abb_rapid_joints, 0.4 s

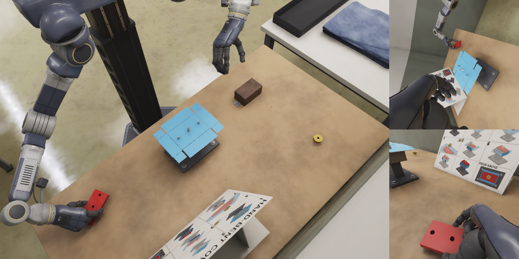R joints 86 51 -59 52 89 -96 -53, 367 -476 22, -20 51 -84, 93 37 0, 33, tips 13 13 124, 15 77 125, 6 44 65, -10 40 58, -21 40 53. L joints 61 69 -56 119 97 -83 -58, 413 142 277, 52 -9 -85, 17 99 0, 64, tips 15 -7 124, 20 -86 125, 4 -87 125, -13 -86 121, -27 -89 109. Torso joints 589. Base. Camera 867 -364 1005, -42 30 -86, 67 74 -7
T_ROB_R: MoveAbsJ [86.1,51.0,-58.7,52.4,89.1,-95.7,-52.8], vmax, fine, tool0;
T_ROB_R: g_MoveTo 32.7;
T_ROB_R: Set_thumb [13.0,12.8,124.4];
T_ROB_R: Set_index [15.4,77.1,125.4];
T_ROB_R: Set_middle [6.1,43.8,65.4];
T_ROB_R: Set_ring [-9.5,39.9,58.3];
T_ROB_R: Set_little [-21.3,40.5,52.8];
T_ROB_L: MoveAbsJ [61.2,69.1,-56.1,118.7,96.6,-82.9,-57.9], vmax, fine, tool0;
T_ROB_L: g_MoveTo 64.4;
T_ROB_L: Set_thumb [15.0,-6.8,124.1];
T_ROB_L: Set_index [20.4,-85.8,125.2];
T_ROB_L: Set_middle [4.2,-86.6,125.4];
T_ROB_L: Set_ring [-12.5,-86.3,121.3];
T_ROB_L: Set_little [-27.4,-88.7,109.0];
Set_torso [589.2];
Set_base [0.0,0.0,0.0];

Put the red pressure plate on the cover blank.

T_ROB_R: MoveAbsJ [92.4,47.3,-59.8,77.2,88.7,-95.5,-31.4], vmax, fine, tool0;
T_ROB_R: g_MoveTo 17.9;
T_ROB_R: Set_thumb [18.8,47.9,116.4];
T_ROB_R: Set_index [19.2,44.1,115.3];
T_ROB_R: Set_middle [6.1,44.8,63.0];
T_ROB_R: Set_ring [-9.6,41.0,57.4];
T_ROB_R: Set_little [-21.3,41.7,50.6];
T_ROB_L: MoveAbsJ [61.3,69.1,-55.9,118.7,96.7,-83.0,-57.9], vmax, fine, tool0;
T_ROB_L: Set_thumb [15.0,-6.9,124.1];
T_ROB_L: Set_index [19.8,-85.6,125.9];
T_ROB_L: Set_middle [4.3,-86.8,125.4];
T_ROB_L: Set_ring [-12.5,-86.5,121.3];
T_ROB_L: Set_little [-27.4,-88.7,108.8];
Set_base [0.1,-0.1,0.0];
